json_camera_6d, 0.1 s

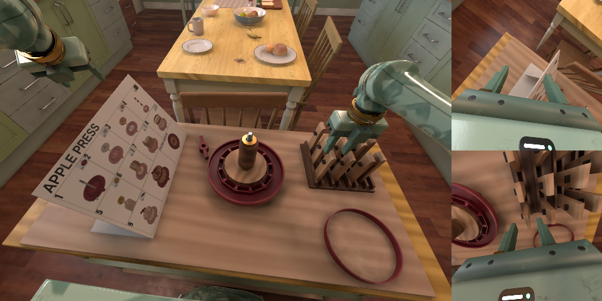R 314 -3 532, -1 62 78, 100 7 -4, 40. L -365 -184 481, -18 8 98, 95 -25 19, 72. Base. Head 7 52. Camera 598, 0 -62 -78
{"right": {"position": [0.314, -0.003, 0.532], "rotation": [0.074, -0.781, 0.620, 0.997, 0.066, -0.036], "gripper": 0.040}, "left": {"position": [-0.365, -0.184, 0.481], "rotation": [-0.265, -0.964, 0.031, 0.948, -0.254, 0.192], "gripper": 0.072}, "base": [0.000, 0.000, 0.000], "head": [0.118, 0.902]}

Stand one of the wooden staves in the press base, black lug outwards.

{"right": {"position": [0.314, 0.013, 0.552], "rotation": [0.074, -0.781, 0.620, 0.997, 0.060, -0.043], "gripper": 0.040}, "left": {"position": [-0.365, -0.184, 0.481], "rotation": [-0.265, -0.964, 0.031, 0.948, -0.254, 0.192], "gripper": 0.072}, "base": [0.000, 0.000, 0.000], "head": [0.118, 0.902]}
